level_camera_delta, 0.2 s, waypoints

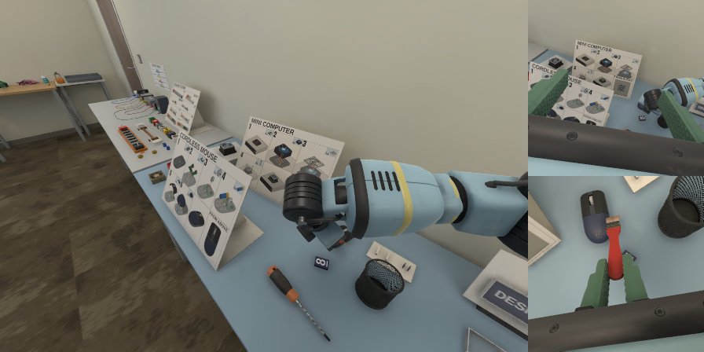R 161 412 296, 44 86 25, 47 2 -88, 17. L -198 -32 155, 49 32 81, 84 6 -54, 110. Base. Camera 551, 0 60 80, 100 0 0

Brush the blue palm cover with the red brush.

R500501500500500500483 L499501501500500500500 B500500500
